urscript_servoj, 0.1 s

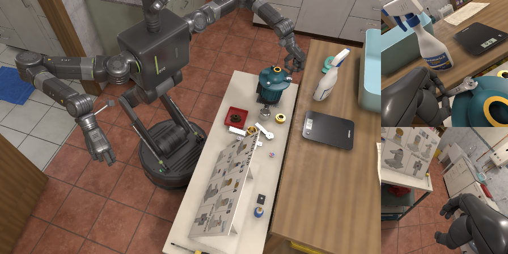R joints 73 131 -64 139 82 -48 28, 261 -471 1046, 11 -11 -99, 98 -16 12, 35, tips 15 22 125, 24 72 126, 6 72 125, -10 40 66, -21 39 60. L joints 38 91 -39 104 75 -51 46, 450 483 954, 6 -21 -97, -92 -38 3, 2, tips 18 -34 107, 18 -57 109, 7 -45 63, -10 -43 56, -22 -42 51. Torso joints 283. Base. Camera 876 -569 1976, -44 37 -82, 69 72 -4
servoj([1.2678, 2.2838, -1.1241, 2.4232, 1.4273, -0.8422, 0.4953]) # right
rq_move(161) # right
set_thumb([0.015, 0.022, 0.125]) # right
set_index([0.024, 0.072, 0.126]) # right
set_middle([0.006, 0.072, 0.125]) # right
set_ring([-0.010, 0.040, 0.066]) # right
set_little([-0.021, 0.039, 0.060]) # right
servoj([0.6618, 1.5851, -0.6817, 1.8199, 1.3083, -0.8969, 0.8057]) # left
rq_move(250) # left
set_thumb([0.018, -0.034, 0.107]) # left
set_index([0.018, -0.057, 0.109]) # left
set_middle([0.007, -0.045, 0.063]) # left
set_ring([-0.010, -0.043, 0.056]) # left
set_little([-0.022, -0.042, 0.051]) # left
set_torso([0.283])
set_base([0.000, 0.000, 0.0000])

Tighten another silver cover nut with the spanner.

servoj([1.2667, 2.2814, -1.1229, 2.4226, 1.4261, -0.8434, 0.4974]) # right
rq_move(160) # right
set_thumb([0.015, 0.021, 0.125]) # right
set_middle([0.006, 0.071, 0.125]) # right
servoj([0.6711, 1.5597, -0.6710, 1.7745, 1.3649, -0.8990, 0.6860]) # left
rq_move(255) # left
set_thumb([0.019, -0.043, 0.102]) # left
set_index([0.019, -0.050, 0.106]) # left
set_middle([0.007, -0.044, 0.063]) # left
set_little([-0.021, -0.042, 0.051]) # left
set_base([0.000, 0.000, -0.0003])
